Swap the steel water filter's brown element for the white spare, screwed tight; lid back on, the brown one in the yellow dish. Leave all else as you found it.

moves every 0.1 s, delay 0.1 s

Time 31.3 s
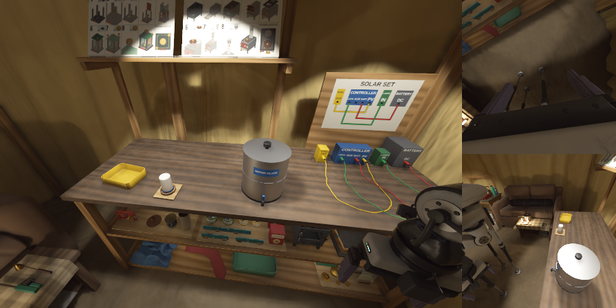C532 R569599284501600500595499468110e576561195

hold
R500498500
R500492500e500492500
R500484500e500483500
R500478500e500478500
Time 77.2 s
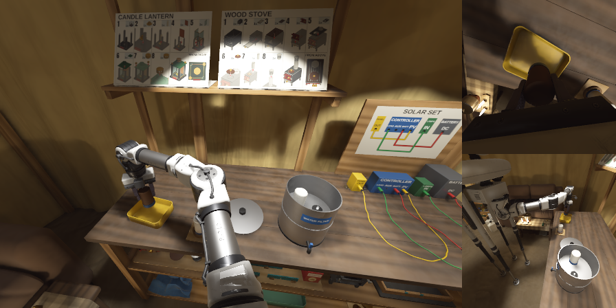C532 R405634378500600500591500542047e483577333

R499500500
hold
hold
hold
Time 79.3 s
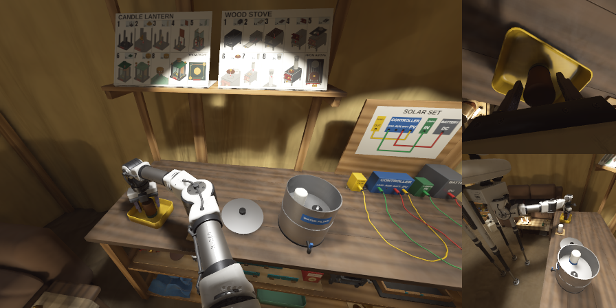C532 R401656381500600500591500542068e476588331

R509462497500498500500
R518461493500497500500
R533472488500496500500
R545487483500494500500
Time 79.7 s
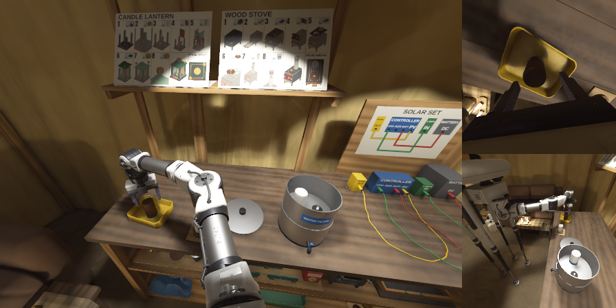C532 R405642379500600500590500544080e484580333

R551495481499493500500
R551497480499493500500
R551498480499492500500
R551497480499492500500
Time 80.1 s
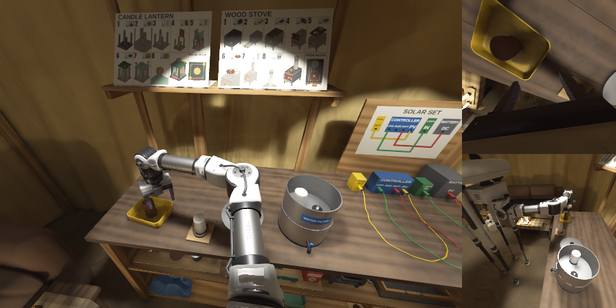C532 R426638371500600501585500552080e509577335

R551497480499493500500
R551498480499493500500
R551498481499493500500
R548498482499493500500
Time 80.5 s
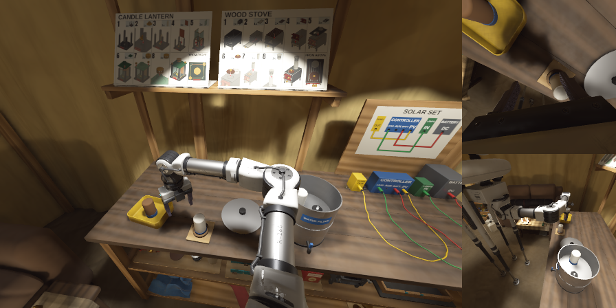C532 R448637363500600501579500562080e533575330

R535498486499495500500
R522499491499497500500
R512500496
R506500498500499499500
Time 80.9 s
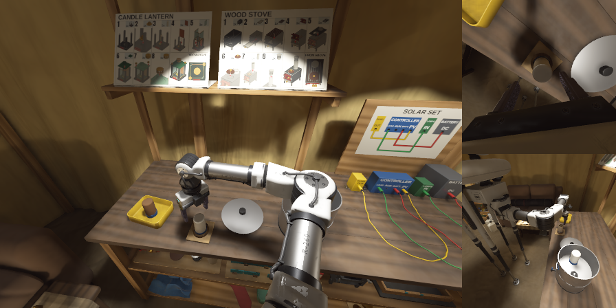C532 R464636357499600500574500567080e548574323

R503500498
R502500499
hold
hold
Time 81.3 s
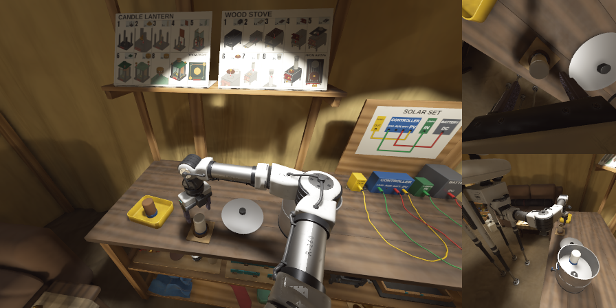C532 R466636356500600500573500568080e550573322

hold
R499508503500500500488
R497517505
R497522505
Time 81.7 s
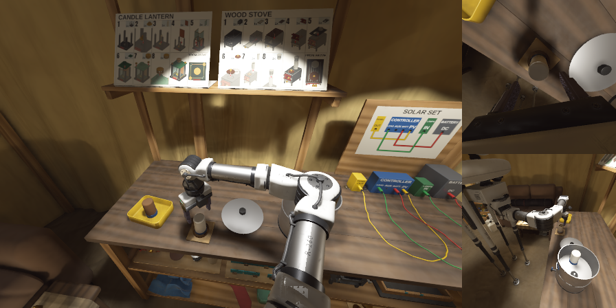C532 R466638357500600500573500568080e550574322

R499523503
R500524501
R499523500
R499521500
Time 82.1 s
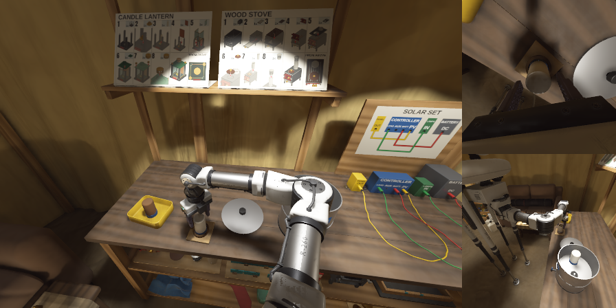C532 R465649358500600500573500568068e548579323

R500516500
R500509499
R500502500
R500500500
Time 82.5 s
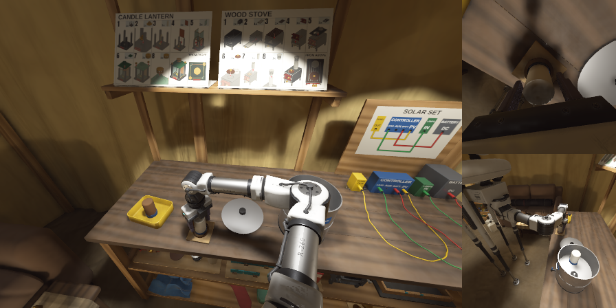C532 R465654358500600500573500568068e548583323

R500500500500500500460
R500500500500500500460
R500500500500500500460
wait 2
R500500500500500500460
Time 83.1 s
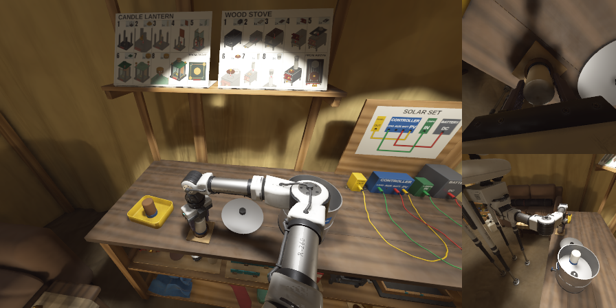C532 R465654358500600500573500568049e548583323

R500500500500500500490
R500500500500500500490
R500500500500500500490
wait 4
R502490500
R506479500500501500500
R516472501500504500500
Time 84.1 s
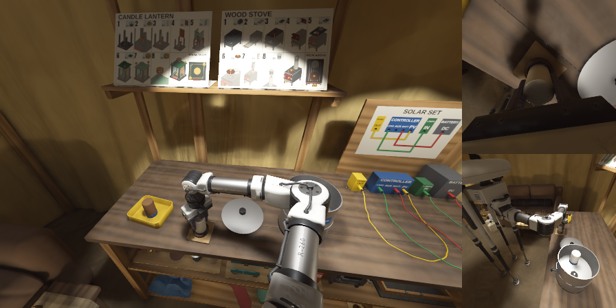C532 R465653358500600500573500568047e548582323

R527469502500507500500
R536468503500509500500
R542469502499510500500e531488476
R545469502499511500500
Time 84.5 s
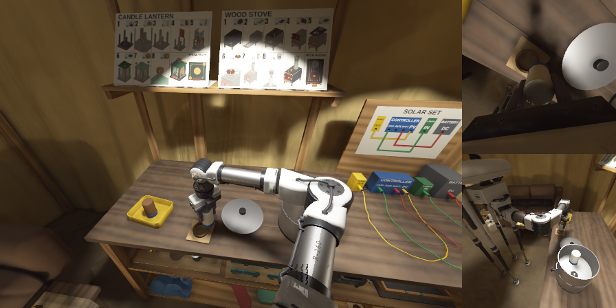C532 R476640359500600501579500561047e557575317

R545468502500511500500
R544468502500511500500
R545469502500511500500
R545469503500510499500
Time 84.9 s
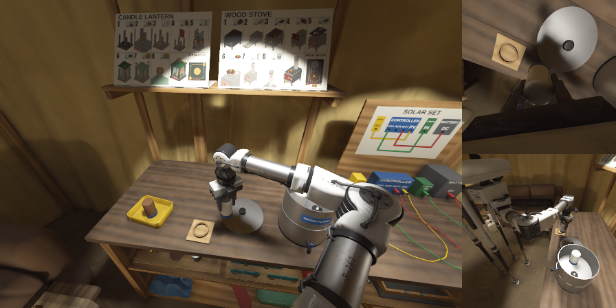C532 R496626359499600500588500547047e569569305

R545469503500510499500
R545468502500511500500
R544468502500511500500
R545469502500511500500
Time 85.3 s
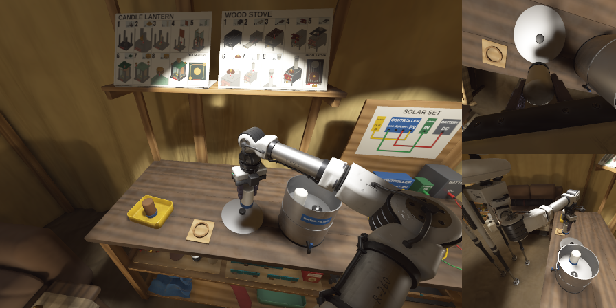C532 R515613360500600500595500532047e577563293

R545470502499511500500
R546470503499511500500
R547473503500511499500
R549481502500512499500
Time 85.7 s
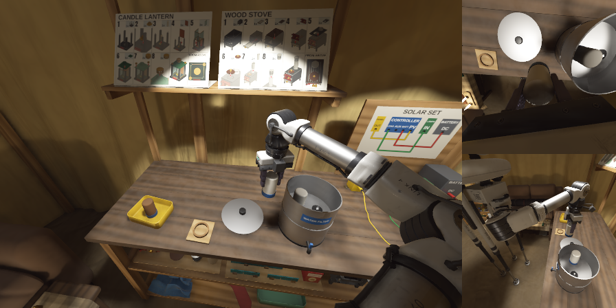C532 R535599361499600500599501516047e581558284

R552489502500514499500
R554496502500515500500
R554499503500516500500
R555500503500516499500
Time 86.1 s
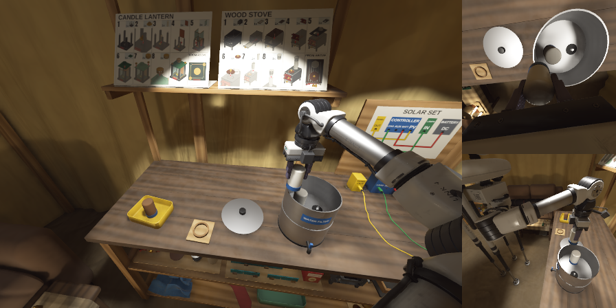C532 R558593362499600500600501496047e583556278

R554501502500514499500
R549506502
R541512502
R523515501
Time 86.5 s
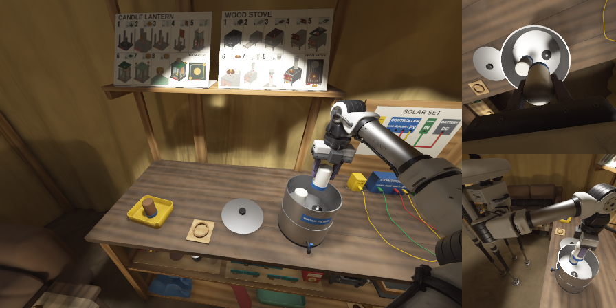C532 R581594363499600500597501477047e585558275

R507515500
R499511500
R499507500
R500504500
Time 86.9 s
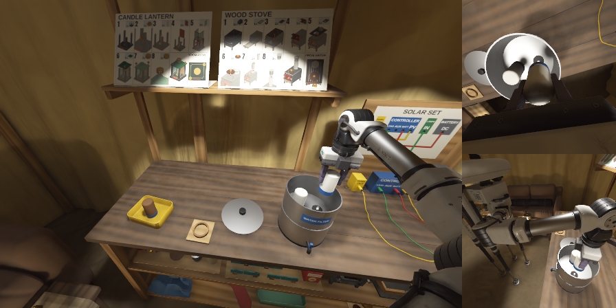C532 R587600363500600500597500477047e586561275

hold
hold
R499500500
hold
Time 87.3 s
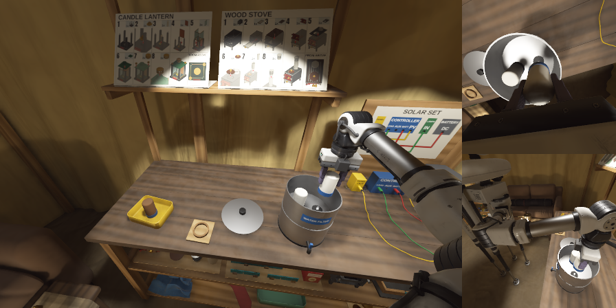C532 R587602363500600500597500477047e586562275

R500500500
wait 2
R500510500
R499522500
R499533499500498500500
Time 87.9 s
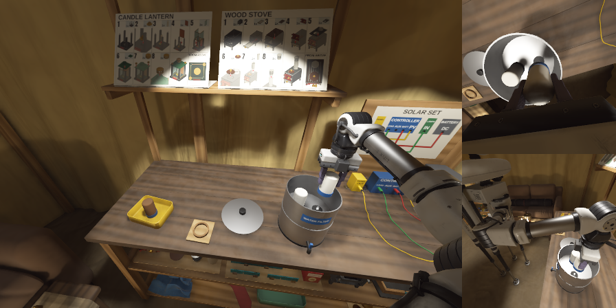C532 R587604364500600500597500477047e586563274

R499537499500495500500
R500532500500493500500
R500522500500494500500
R499514500501496500500
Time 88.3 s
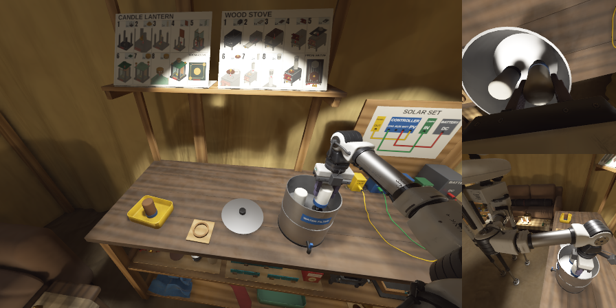C532 R587618363500600500599500484047e588570273

R499510499
R500508500
R500507500
R500504500
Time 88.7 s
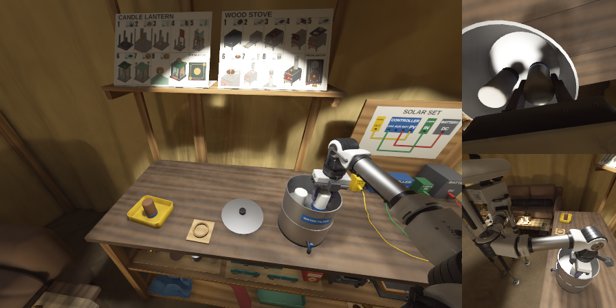C532 R587624363500600500599500487047e589573273

R500501500
hold
hold
R500501501500508500500
R500501501500519500500
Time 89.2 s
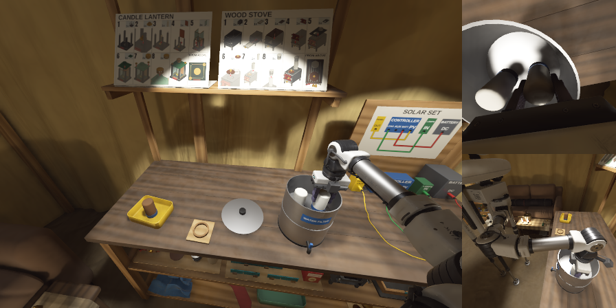C532 R587625363500600500599500487047e589573273

R500501501499535500500
R500501501499548500500
R501501501499554500500
R501501501499555500500
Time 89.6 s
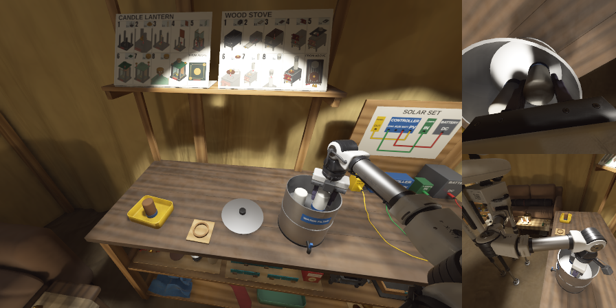C532 R587625364500600500582500442047e589572273

R501501501499556500500
R501501501499556500500
R501501500499556500500
R501501500499556500500
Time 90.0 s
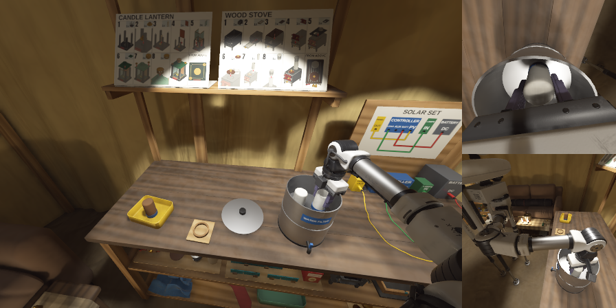C532 R587625364500600501512501401047e589570273

R501501500498555500500
R501501500498555500500
R501501499498556500500
R501501499498556500500
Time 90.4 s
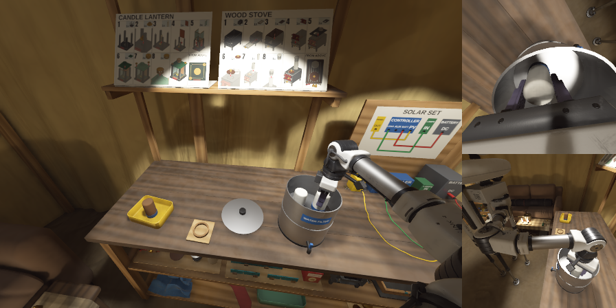C532 R587625364500600501435501424047e588568273

R501501499498555500500
R500501499498555500500
R500501499498555500500
R500501499498555501500
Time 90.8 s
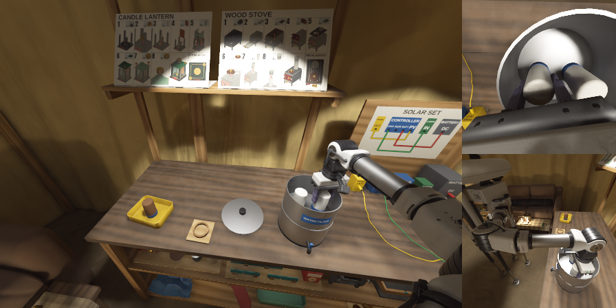C532 R587625364501600501400501498047e588565273

R500501499499555501500
R500501499499555500500
R500501499499556500500
R499501499499556500500
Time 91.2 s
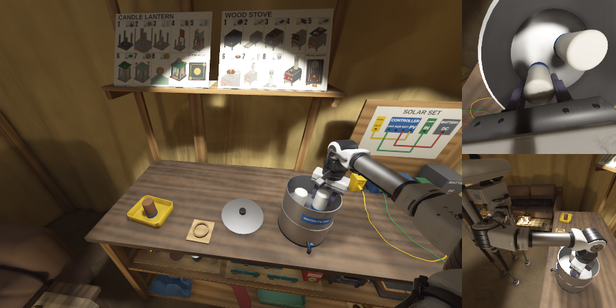C532 R587625364500600501431500572047e587561273

R499500499499555500500
R499500499499555500500
R499500499499555500500
R499500500499555500500
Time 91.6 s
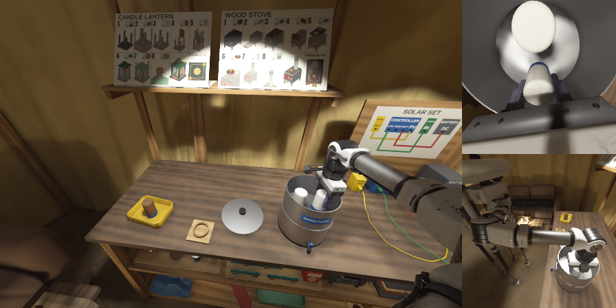C532 R587625364500600501508499600047e585557273

R499500500499555500500
R500500500499553500500
R500500500499545501500
R500501500499534501511
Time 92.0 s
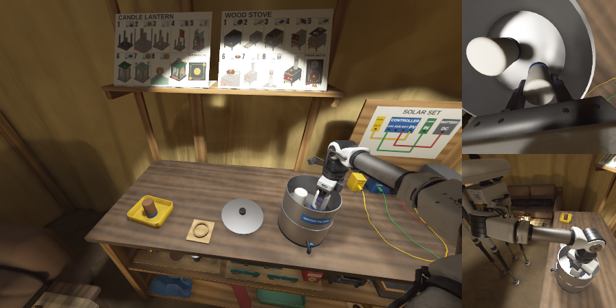C532 R587625364501600501578499562047e584553274

R500501500499518501500
R500501500499506501500
hold
hold
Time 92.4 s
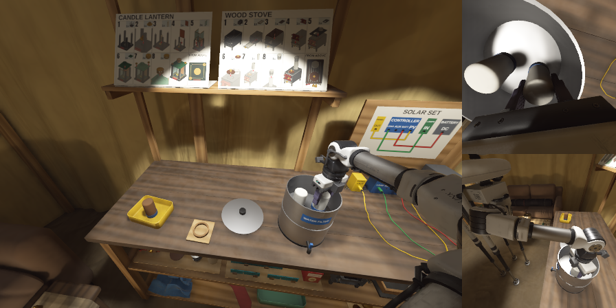C532 R587625364501600501594499534055e583551274

hold
R499499500499498500500
R499499500500491500500
R500500500500482500500
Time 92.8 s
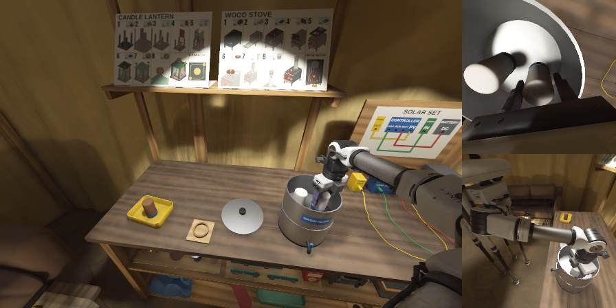C532 R587625364500600500594500535058e583551275

R501500500500467500500
R500500501500452501500
R500500500500446501500
R500500500501445500500
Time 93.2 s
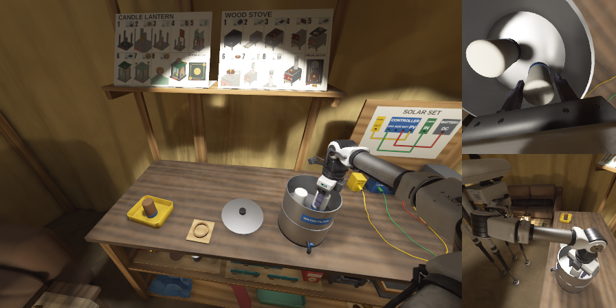C532 R587625364500600500567500575058e584554274

R500500500501445500500
R500500500500445500500
R500500500500445501500
R500500500500445501500
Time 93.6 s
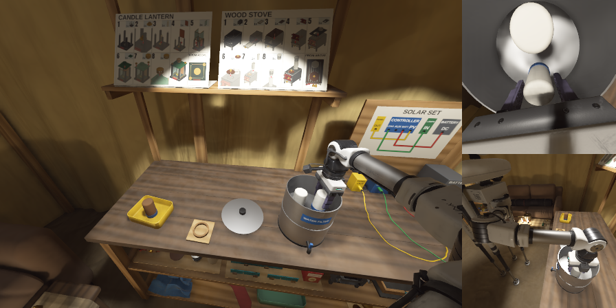C532 R587625364500600500490500599058e585558274

R500500500501445501500
R500500500501445500500
R500500500501445500500
R500501500500444500500
